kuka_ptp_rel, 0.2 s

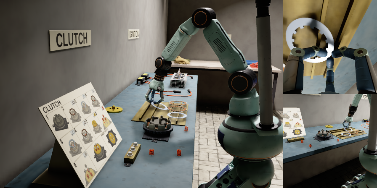R joints 25 22 114 21 25 -24, 437 -193 27, 23 -2 -97, 93 -31 22, 11, tips 0 -15 131, 11 7 131, -11 7 131. Torso joints 249. Base. Camera 290 1419 476, 13 -96 -24, -99 -14 3

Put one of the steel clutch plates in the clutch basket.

PTP_REL {A1 -0.39, A2 0.64, A3 -2.42, A4 -3.96, A5 4.37, A6 1.19}
GRIP(0.0)
